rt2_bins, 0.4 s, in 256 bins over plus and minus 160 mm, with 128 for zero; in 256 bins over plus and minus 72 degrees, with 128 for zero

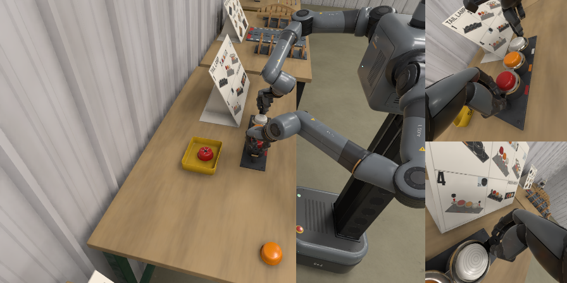R 470 -49 75, 1 0 -100, 42 -91 0, 19, tips 12 30 122, 25 65 123, 6 66 124, -14 43 56. L 467 219 74, 1 0 -100, -71 71 0, 14, tips 26 -34 122, 25 -62 123, 6 -65 124, -13 -41 57. Base. Camera 487 960 767, 15 -72 -68, -97 -23 3

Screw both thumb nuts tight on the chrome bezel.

0 128 128 129 128 128 135 192 128 126 128 128 131 128 128 129 128 128 128 128 128 128 128 128 128 136 204 128 131 128 128 125 128 128 126 128 128 128 128 128 128 128
